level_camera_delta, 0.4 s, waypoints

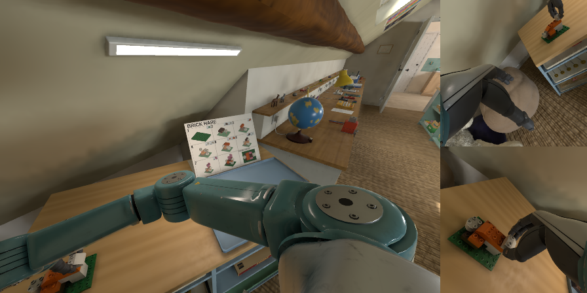R -406 484 206, -1 100 1, -47 -1 88, 30, tips 14 25 124, 23 70 125, 7 69 125. L -502 374 -254, 0 100 0, 62 0 -78, 96, tips 15 12 123, 21 -106 124, 4 -106 125. Base. Head -55 30. Camera 567, 0 51 86, 100 0 0

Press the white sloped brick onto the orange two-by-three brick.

R500465500500500500525t501485500i500514500m500514500 L500500500500500500500 B500500500
